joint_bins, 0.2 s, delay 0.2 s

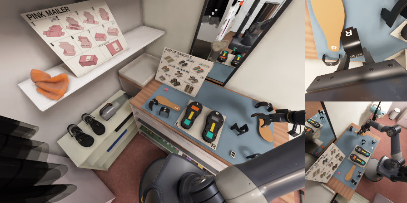R joints 29 60 51 32 62 -83, 675 -217 115, 38 32 -87, -65 76 0, 41. Torso joints 511. Base. Camera 2 195 708, 48 34 -81, 58 -82 0

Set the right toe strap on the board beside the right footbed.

143 129 137 128 151 76 73 128 128 128 128
